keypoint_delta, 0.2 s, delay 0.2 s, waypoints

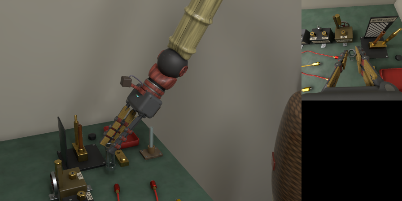R -100 552 914, -59 76 -26, -40 0 92, 27. Camera 654, 1 42 91, 100 -1 0

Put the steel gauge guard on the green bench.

R499507501498502505502501495
